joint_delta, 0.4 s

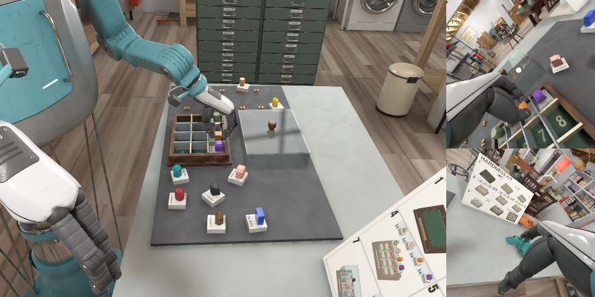R joints 49 33 -36 118 33 -103 45, 484 -190 295, 0 0 -100, 100 0 0, 96, tips 15 -12 123, 21 106 124, 4 106 125. L joints -15 27 -5 123 -6 -79 52, 339 343 58, -2 2 -100, -83 -56 1, 14, tips 15 -32 124, 21 -61 125, 4 -61 125. Torso joints 456. Base. Camera 721 -289 584, -40 68 -62, 85 52 2

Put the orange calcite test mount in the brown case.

L500500500499500502500506t500503500i500498500m500497500 B500500500
